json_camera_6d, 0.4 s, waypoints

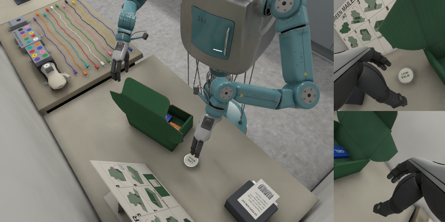R -196 -163 1074, -3 79 61, -33 57 -76, 67, tips 15 6 124, 21 88 126, 4 87 126. L 118 113 889, 0 55 83, 42 -75 50, 80, tips 15 1 124, 21 -94 126, 4 -94 125. Base. Camera 1700, -8 -58 -81
{"right": {"position": [-0.196, -0.163, 1.074], "rotation": [0.944, 0.223, -0.243, -0.328, 0.567, -0.756], "gripper": 0.067, "thumb": [0.015, 0.006, 0.124], "index": [0.021, 0.088, 0.126], "middle": [0.004, 0.087, 0.126]}, "left": {"position": [0.118, 0.113, 0.889], "rotation": [-0.907, -0.353, 0.231, 0.422, -0.754, 0.504], "gripper": 0.080, "thumb": [0.015, 0.001, 0.124], "index": [0.021, -0.094, 0.126], "middle": [0.004, -0.094, 0.125]}, "base": [0.000, 0.000, 0.000]}

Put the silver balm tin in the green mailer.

{"right": {"position": [-0.196, -0.162, 1.074], "rotation": [0.944, 0.223, -0.243, -0.329, 0.567, -0.755], "gripper": 0.067, "thumb": [0.015, 0.006, 0.125], "index": [0.021, 0.089, 0.126], "middle": [0.004, 0.088, 0.126]}, "left": {"position": [0.094, 0.181, 0.942], "rotation": [-0.907, -0.353, 0.232, 0.422, -0.754, 0.503], "gripper": 0.080, "thumb": [0.015, 0.000, 0.125], "index": [0.021, -0.095, 0.126], "middle": [0.004, -0.093, 0.125]}, "base": [0.000, 0.000, 0.000]}
